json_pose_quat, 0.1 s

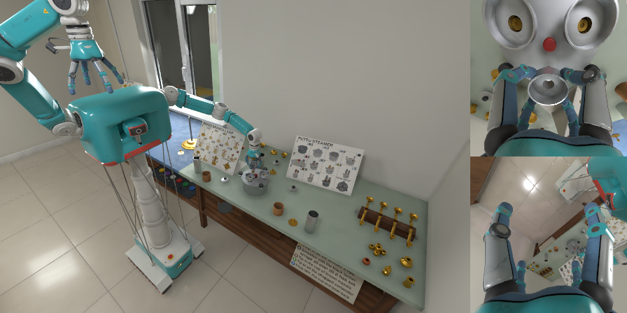R 365 -209 787, 0 0 -100, 0 100 0, 126, tips 0 -73 123, 72 0 123, 0 72 123, -72 0 123. L 511 486 154, 0 1 -100, 15 -99 -1, 52, tips 0 32 122, 33 0 123, 0 -33 122, -33 0 122. Base. Camera 1117 -491 970, -51 66 -55, 79 61 0
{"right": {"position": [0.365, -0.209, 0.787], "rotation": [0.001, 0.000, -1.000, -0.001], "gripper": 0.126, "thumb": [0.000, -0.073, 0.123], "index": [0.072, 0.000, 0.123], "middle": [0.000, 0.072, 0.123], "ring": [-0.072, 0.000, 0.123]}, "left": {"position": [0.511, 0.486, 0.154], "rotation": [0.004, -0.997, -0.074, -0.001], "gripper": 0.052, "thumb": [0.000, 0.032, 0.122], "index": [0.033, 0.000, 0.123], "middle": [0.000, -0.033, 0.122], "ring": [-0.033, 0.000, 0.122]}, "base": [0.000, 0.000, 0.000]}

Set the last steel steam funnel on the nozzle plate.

{"left": {"position": [0.512, 0.485, 0.145], "rotation": [0.004, -0.997, -0.073, -0.001], "gripper": 0.037, "thumb": [0.000, 0.005, 0.110], "index": [-0.005, 0.000, 0.102], "middle": [0.000, 0.005, 0.102], "ring": [0.005, 0.000, 0.102]}}
